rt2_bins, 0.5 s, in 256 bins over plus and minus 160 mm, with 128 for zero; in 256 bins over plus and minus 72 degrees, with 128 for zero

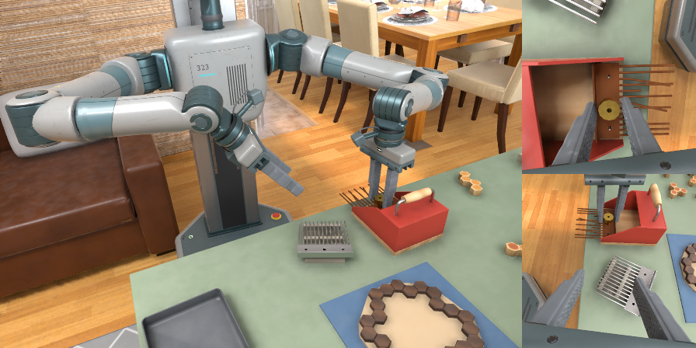R 590 47 174, 1 64 -77, 100 -1 0, 71. L 576 294 44, 0 0 -100, -97 -24 0, 37. Camera 1260 -182 653, -81 20 -55, 28 96 -7

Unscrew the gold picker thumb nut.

0 128 128 128 128 128 128 113 127 128 128 128 128 25 181
